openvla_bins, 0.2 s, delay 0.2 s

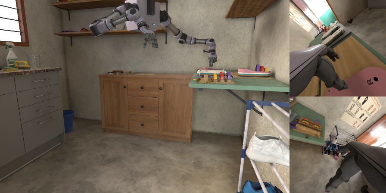R 36 -348 1328, 1 98 22, 68 15 -72, 96, tips 15 -12 123, 26 105 124, 5 106 125, -16 106 122, -40 102 103. L 671 -316 1949, 0 98 20, 23 -20 95, 78, tips 15 0 124, 25 -92 126, 5 -93 125, -11 -40 66, -27 -38 59. Base. Camera 1049, 0 -98 -22

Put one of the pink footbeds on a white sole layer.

128 128 128 128 128 128 255 128 128 128 128 128 128 128 128 128 128 128 128 128 128 128 130 126 137 128 128 128 206 128 128 128 128 128 128 128 128 128 128 128 128 128 128 128 128 128 128
